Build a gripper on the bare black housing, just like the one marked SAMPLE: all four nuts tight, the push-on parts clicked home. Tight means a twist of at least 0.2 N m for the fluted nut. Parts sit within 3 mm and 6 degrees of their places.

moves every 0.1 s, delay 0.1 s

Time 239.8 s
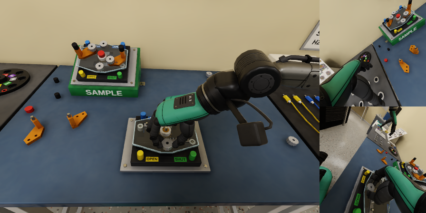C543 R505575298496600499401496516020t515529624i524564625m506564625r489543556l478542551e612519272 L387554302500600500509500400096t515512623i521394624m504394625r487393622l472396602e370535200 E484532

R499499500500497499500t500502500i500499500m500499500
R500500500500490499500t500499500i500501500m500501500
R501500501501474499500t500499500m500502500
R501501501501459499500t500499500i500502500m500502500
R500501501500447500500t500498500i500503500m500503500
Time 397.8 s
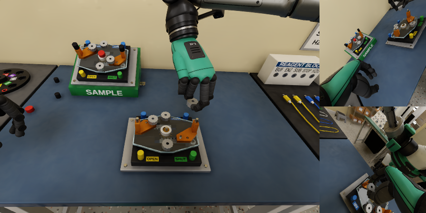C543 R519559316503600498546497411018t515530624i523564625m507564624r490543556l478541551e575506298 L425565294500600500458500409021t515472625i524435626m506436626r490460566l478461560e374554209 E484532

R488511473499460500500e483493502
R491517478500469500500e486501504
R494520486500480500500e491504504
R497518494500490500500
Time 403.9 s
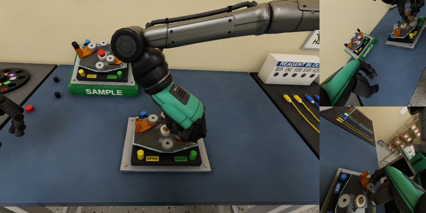C543 R514572304503600498592496461023t515527624i524566625m506566625r490541566l479539560e567506300 L425564294500600500458500409021t515472625i524435626m506436626r490460566l478461560e374554209 E484532

R500500500500512500500t502524492i498489496m500490496r500500497l500500498
R500500500500519500500t504536485i498482494m499483493l501500497
R500500500500533500500t504532486r500500497l501500497e510501498
R501499500500547500500t504530487r500500497
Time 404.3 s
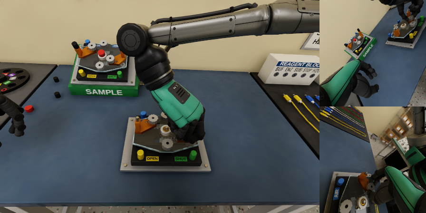C543 R514572304503600498581496442018t515531623i524564625m505564624r490541564l479539557e568507301 L425565294500600500458500409021t515472625i524435626m506436626r490460566l478461560e374554209 E484532

R501499500500557500500t503526489i498485495m500487494r500500497l500500497e526503493
R501500500500561500500t502522492i498488496m501489496r500500497
R501499500500562500500t502518494i498490497m501491497r500500497l500500498e542506484
R501499499500563500500t501515496i498492498m501492498r500501497l500501498
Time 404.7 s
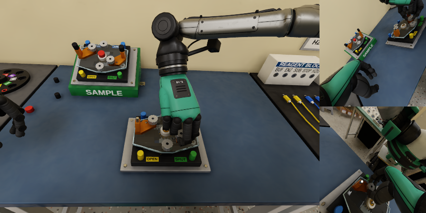C543 R514573304502600497515497401018t515531623i524564625m506564625r490540560l479539554e577509298 L425565294500600500458500409021t515472625i524435626m506436626r490460566l478461560e374554209 E484532

R501500499500563500500t501512497i498493499m500494498
R501500499500559500500t501510497i499494498m500495498r499501498l500501498
R501499500500538501500t501509498i499496499m500496499l500501499
R501499500500515501500t501507498i499497499m500497499r499501498l500501499
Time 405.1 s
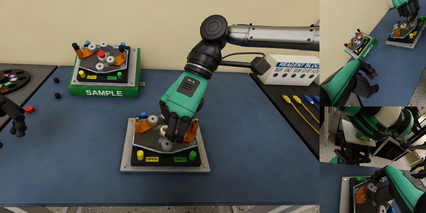C543 R514573304500600497436497423019t515530624i524564625m506564625r490541557l479540552e597513288 L425565294500600500458500409021t515472625i524435626m506436626r490460566l478461560e374555209 E484532

R500500500i499496499l500501499
R499500500500500500500t502507498r500502499
Rt502508498
Ri499496499r500501500
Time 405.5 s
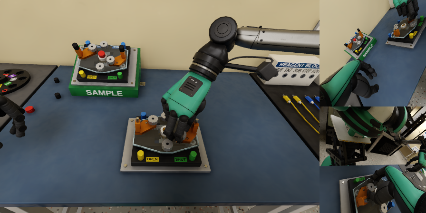C543 R514573304499600497432497427020t515529624i524564625m506565625r490543556l478541551e600515285 L425565294500600500458500409021t515472625i524435626m506436626r490460566l478461560e374555209 E484532

R500500500500498500500t500503500i500499500m500499500r500499500
R500500500500496500500t500499500i500501500m500501500
R500500500500493500500t500498500i500501500m500502500
R500500500500487500500t500498500i500502500m500502500
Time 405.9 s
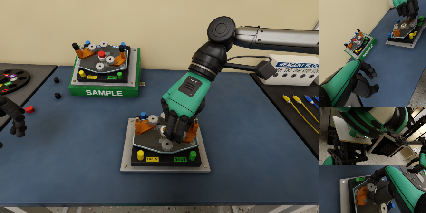C543 R514573304499600497434497425022t515528624i524565625m506566625r490542556l478541551e600515286 L425565294500600500458500409021t515472625i524435626m506436626r490460566l478461560e374555209 E484532

R500500500501469500500t500498500i500503500m500503500
R499500500501450500500t500498500e459492527
R498500500500439500500t500498500r500499502l500499501
R498499500500436500500i500501500r500500503l501498503e451493524
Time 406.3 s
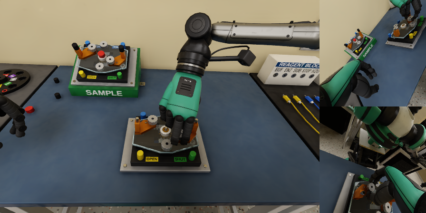C543 R514573304500600497479497402027t515526624i524568625m506569625r490542556l478541551e591513292 L425565294500600500458500409021t515472625i524435626m506436626r490460566l478461560e374554209 E484532

R499499499500436500500t500499500r500499504l500499504e454492518
R500499499500437499500t500499500r500499507l500499503
R500499499500437499500r500499505l501499505e467489507
R500500499501441499500r500499504e473482501
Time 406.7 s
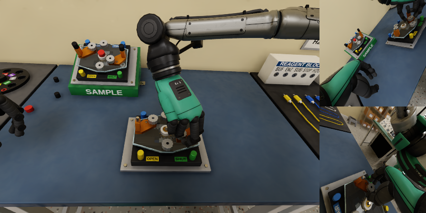C543 R514572304502600497563496423029t515525624i524569625m506569625r490540562l478539555e574510300 L425565294500600500458500409021t515472625i524435626m506436626r490460566l478461560e374554209 E484532

R500499499501461499500r500500502l501500504
R500499499500484499500r500500502
hold
R501500501500500500500
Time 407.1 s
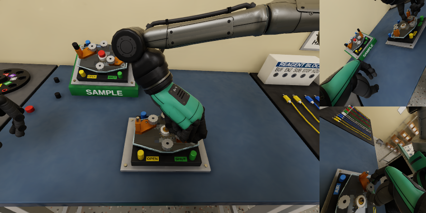C543 R514573304504600498591496459029t515525624i524569625m506569625r490540566l479539559e567506301 L425565294500600500458500409021t515472625i524435626m506436626r490460566l478461560e374555209 E484532

hold
Rt500502500i500497500m500498500
R500500499500501500500t500504500i500495500m500495500
R500500500500503500500t500504500
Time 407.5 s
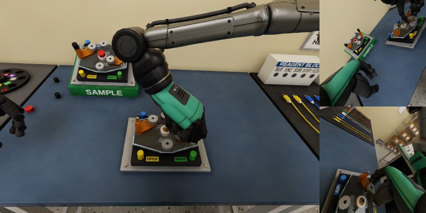C543 R514573304504600498591496459027t515525624i524568625m506568625r490540566l479539560e567506301 L425565294500600500458500409021t515472625i524435626m506436626r490460566l478461560e374554209 E484532

R500500500500507500500m500499500
R500500500500513500500t501513496i499494498m500495498r500500498l500500498e503499499
R500500500500531500500t503523492i498490496m500490495r500500497
R501499500500550500500i498490497l501500497e519503496
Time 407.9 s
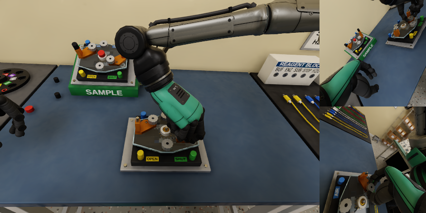C543 R514573304503600498584496446019t514529624i524564625m506564625r490540565l479539559e567506301 L425565294500600500458500409021t515472625i524435626m506436626r490460566l478461560e374554209 E484532

R501499501500561500500t503521493i498489496m500490496r500500497
R501499500500563500500r500500497l501501497e536505489
R501499500500563500500t503520494i498489497r500500497
R501499500500563500500t503518494i498490497m499491497r500500497l500500498
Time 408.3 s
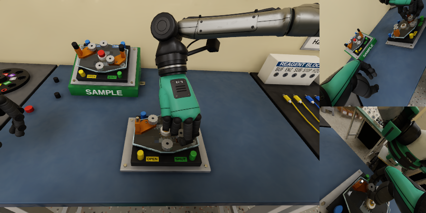C543 R514573304502600497516496401018t514530623i524563625m506564624r490540561l479540555e577508298 L425565294500600500458500409021t515472625i524435626m506436626r490460566l478461560e374554209 E484532

R502499500500564500500t503516495i499491498m499492497r500500497l500500498
R502499499500560501500t503514496i499492498m500493498l500500498
R501499499500539501500t503512497i499493498m500494498r500501498l500501498
Rt503510497i499494498m500495498
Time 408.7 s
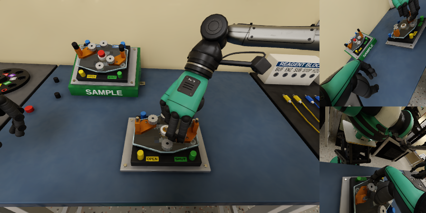C543 R514573304499600496436497423018t514530624i524564625m506564625r490540558l479540553e597513288 L425565294500600500458500409021t515472625i524435626m506436626r490460566l478461560e374554209 E484532

Rt503509498i499495499m500496499r500501499l500501499
Rt503508498r499501499l500501499
Rt502506499i499497499m500497499
R500499500501498500500t500502499i500499499m500499499r500500501
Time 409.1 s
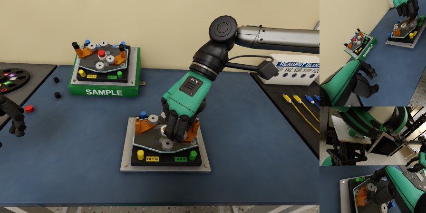C543 R514573304499600496432497426019t515529624i524564625m506564625r490541557l478541551e600515285 L425565294500600500458500409021t515472625i524435626m506436626r490460566l478461560e374554209 E484532

R499499500500496500500t499500500i500500499m500501500r501499501l500499501
R499498500500493500500t499499500i500501500m500501500
R500497500500488500500t500499500i500502500m500502500
R500499500500469500500t500498500i500503500m500503500e476492517
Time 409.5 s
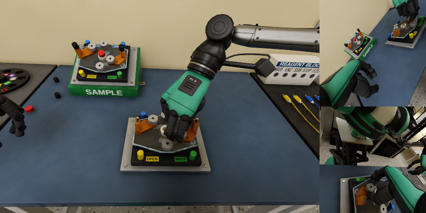C543 R514572304499600497438497422023t515527624i524565625m506566625r491541558l478540552e599514286 L425565294500600500458500409021t515472625i524435626m506436626r490460566l478461560e374554209 E484532

R500502500500450500500t500498500m500503500
R498502500500439500500e451491528
R498501499500437500500t500498500i500502500r499500503l500500502
R499500499500436500500r499499504l500499503e456492517
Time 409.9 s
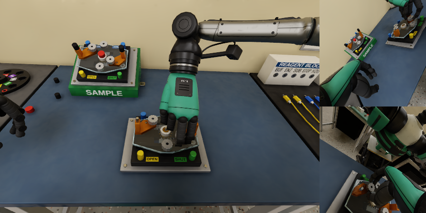C543 R514573304500600497502497400027t514526624i524568625m506569625r491541558l478540552e586512295 L425565294500600500458500409021t515472625i524435626m506436626r490460566l478461560e374554209 E484532

R500500499500436499500i499501500
R500499500501437499500r500499503l501498503e468490507
R499499499500441500500l501499503e474483501
R500499499500461499500r500500502
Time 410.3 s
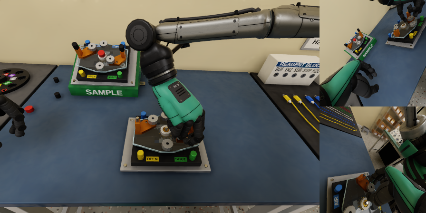C543 R514573304502600498579497438029t514524624i524569625m506569625r490539562l478539556e570510301 L425565294500600500458500409021t515472625i524435626m506436626r490460566l478461560e374555209 E484532

Rr500500502
Rl500500502
R500500500500500500500r500500502
Rt501502500i500499500m500498500r500501502l500501502
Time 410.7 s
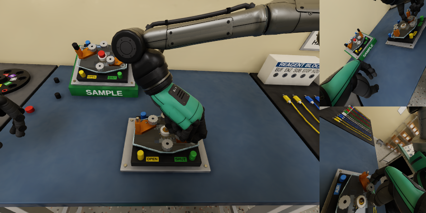C543 R514573304504600498591496459029t514524624i524569625m506569625r490539565l479538559e566506301 L425565294500600500458500409021t515472625i524435626m506436626r490460566l478461560e374555209 E484532

R500500499500501500500t501504500i500496500m500495500r500501501
R500500500500503500500
R500500500500505500500t500504500i500496500
R500500500500507500500t500506499i500499500m500498499l500500499
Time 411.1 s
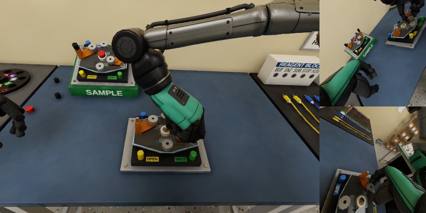C543 R514573304504600498590496457023t515527624i524566625m506565625r490540566l479539560e566506301 L425565294500600500458500409021t515472625i524435626m506436626r490460566l478461560e374555209 E484532

R501500500501512500500t502517495i499494498m500493497r500500497l500500497e502499499
R501499500500519500500t503522492i499491497m500489495l501500497
R501499501500534500500t503519493m500491496r500500497e512500497
R501499501500550500500t503520494i499490497m499489496r500500497l501501498
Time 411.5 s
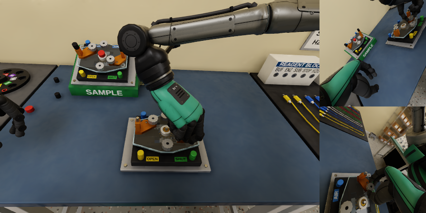C543 R514573304503600498579496439019t515530623i524565625m506564624r490540563l479539557e568506300 L425565294500600500458500409021t515472625i524435626m506436626r490460566l478461560e374554209 E484532

R501499501500559500500t503521493i498489497m499489496l501500498e530504492
R502500500500562500500t504522493i498488497m499488496r500500497l500500498
R502499500500563500500t504520493i498489497m500491496r500500497l500500498
R502499500500560500500t504517495i498491498m500492497l500500498
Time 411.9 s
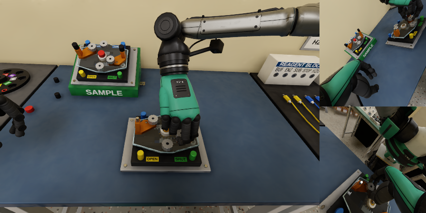C543 R514573304502600497509497400018t514530624i524565625m505562624r490540560l479540555e578508297 L425565294500600500458500409021t515472625i524435626m506436626r490460566l478461560e374554209 E484532

R501499500500539501500t503514496i498493498m501494498r500501497l500501498
R501499499500516501500t503512497i499494498m501495498l500501498
Rt503510497i499495498m500496498
Rt503509498i499496499m500496499r500501499l500501499
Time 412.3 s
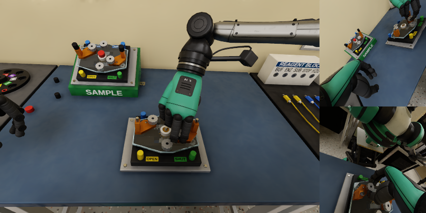C543 R514573304500600496464497407019t515530624i524565625m506563625r490541557l479541552e591512292 L425565294500600500458500409021t515472625i524435626m506436626r490460566l478461560e374554209 E484532

Rt502506498i499497499m500498499
R501499499500498500500t500502500i500498500m500499500
R501500499500496500500t499500500i501500500m501500500r500499500l500499501
R500500500500489500500t500499500i500501500m500501500
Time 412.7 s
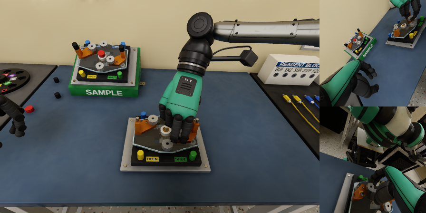C543 R514573304500600496465497406021t515528624i524566625m506564625r490542557l478542552e591512292 L425565294500600500458500409021t515472625i524435626m506436626r490460566l478461560e374554209 E484532

R500500500500479500500t500499500i500502500m500502500
R500500500500462500500t500498500i500503500m500502500
R499500500500447500500t500497500i500503500m500503500e461495518
R499500500500439500500i500501500
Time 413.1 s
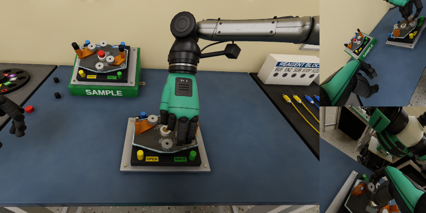C543 R514573304500600496504496400025t514527624i524568625m506566625r491540557l478541552e585512296 L425565294500600500458500409021t515472625i524435626m506436626r490460566l478461560e374554209 E484532

R499499500500437500500r500500501e463491511
R499499499500437500500m500501500r500500503l501499503e469491507
R499499498501441500500m500501500r500499504l501499504e473480500
R500500498501461499500r500500506l500499503
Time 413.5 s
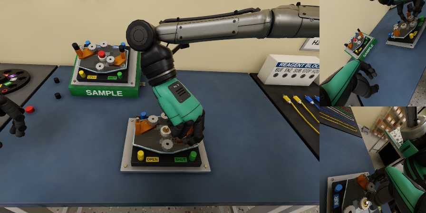C543 R514573304502600497579496439029t514525624i524569625m506568625r491540559l479540554e570509301 L425565294500600500458500409021t515472625i524435626m506436626r490460566l478461560e374555209 E484532

Ri500501500l500500502
Rr499501503l500500502
R500500500500500500500r500500502
R500500500r500500502l500500502
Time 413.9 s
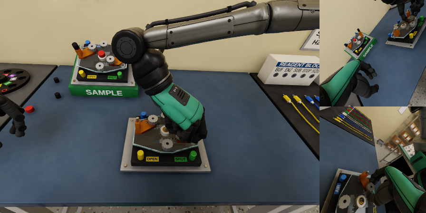C543 R514573304503600499591496459029t514525624i524569625m506569625r490540564l478539557e566505300 L425565294500600500458500409021t515472625i524435626m506436626r490460566l478461560e374555209 E484532

hold
Rt501502500i500498500m500497500l501500502
R500500500500501500500t501505500i500495500m500495500
R500500500500503500500
R500499500500505500500i499499499m500498499
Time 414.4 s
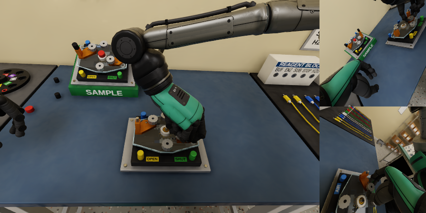C543 R514573304503600499591496459023t515528624i524566625m506566625r490540566l479539560e566505300 L425565294500600500458500409021t515472625i524435626m506436626r490460566l478461560e374555209 E484532

R500499500500507500500t501512496i499495498m500495497r500500498l500500498
R500500500500512500500t502520493i498491497m500491496r500500497
R501500500500519500500t502521492i499490497m500491496l500500497e504500499
R501499500500534500500t502522492i498489497m499489496r500500497
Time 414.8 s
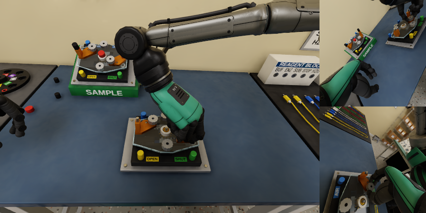C543 R514573304503600498585496447019t515531623i524565624m506564624r490540564l479539558e567506300 L425565294500600500458500409021t515472625i524435626m506436626r490460566l478461560e374554209 E484532

R501499500500549500500t503523491i498488496m499488495r500500497l501500498e520504496
R501500500500559500500t504524490l501501498e530504492
R501499500500563500500t504523491r500500497l501501498
R501499500500564500500t503521493i499489497m500490496l500500498
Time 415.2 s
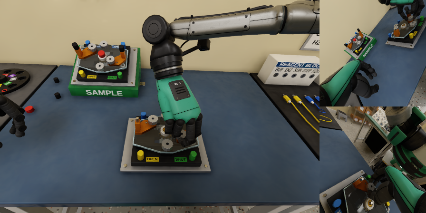C543 R514573304502600497531497405018t515532623i524565624m506564624r491540561l479540555e574507299 L425565294500600500458500409021t515472625i524435626m506436626r490460566l478461560e374554209 E484532

R501499500500559501500t503519493i499490497r500500497l500500498
R501499499500538501500t503518494i498491498m500491497l500500498
R500499499500516501500t503516495i498492498m500492497r499501498l500501498
Rt503515495
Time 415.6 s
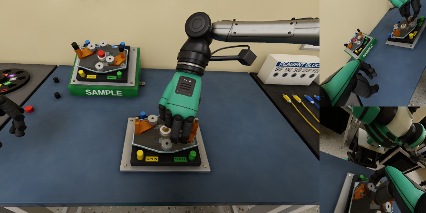C543 R514573304500600497465497406018t515531623i524565625m506564625r491540558l479540553e590511292 L425565294500600500458500409021t515472625i524435626m506436626r490460566l478461560e374554209 E484532

Rt502514496i499492498m500493497l500501499
Rt502513496i499493498r500502499
Rt501510497i499495498m500495498r500501499
R501499500500498500500t501504499i500499500m500499500r500499500
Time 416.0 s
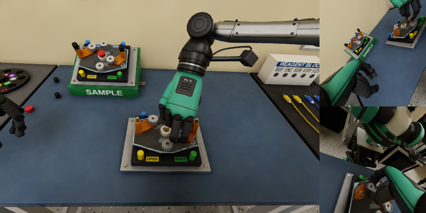C543 R514573304500600497464497407019t515531623i524565625m506564624r490542556l478541551e591511291 L425565294500600500458500409021t515472625i524435626m506436626r490460566l478461560e374554209 E484532

R500499500500495500500t501500500i500501500m500501500
R500499500500489500500t500499500i500501500m500501500
R500500499500480500500t500499500i500502500m500502500
R500500499500462500500t499498500i500502500m500502500e472497515
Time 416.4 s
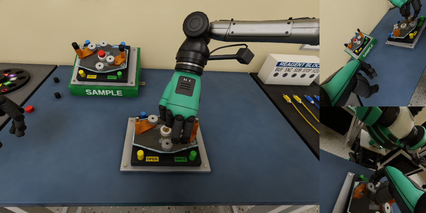C543 R514573304500600497475497403022t515529624i524567625m506566625r490540557l478541551e589511293 L425565294500600500458500409021t515472625i524435626m506436626r490460566l478461560e374554209 E484532

R499500500500447500500m500502500
R498500500500439500500i500499500e457492516
R499500499500437499500t500498500i500499500r500500502l500499501
R500499499500436499500i500501500m500501500r500501504l500500503e470492507
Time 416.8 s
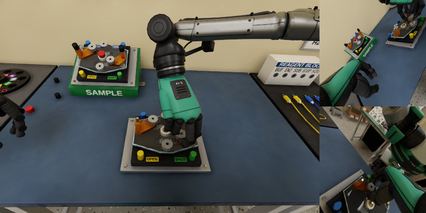C543 R514573304501600497546497411025t515527624i524568625m506568625r490540557l478541551e576510299 L425565294500600500458500409021t515472625i524435626m506436626r490460566l478461560e374554209 E484532

R500499499500441500500t500498500r500500505l500499503e476485501
R500499499500462500500l501498504e484482497
R500499499501484499500l501498503
Rr500500502l501499503
